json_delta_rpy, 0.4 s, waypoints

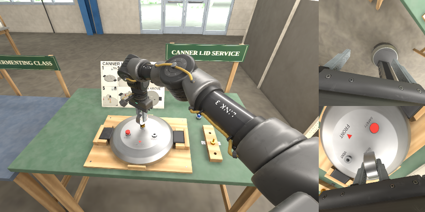R 686 -202 135, 0 0 -100, 89 46 0, 26. L 434 367 282, 0 0 -100, 0 -100 0, 110. Base. Head -25 38. Camera 128 -37 660, 71 -33 -62, -42 -91 0

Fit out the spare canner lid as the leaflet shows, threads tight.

{"right": {"position": {"x": 0.1, "y": 0.2, "z": -0.3}, "rotation": {"roll": 0.0, "pitch": 0.0, "yaw": -39.3}, "grip": 0.00}, "left": {"position": {"x": 0.8, "y": -0.5, "z": 0.6}}}
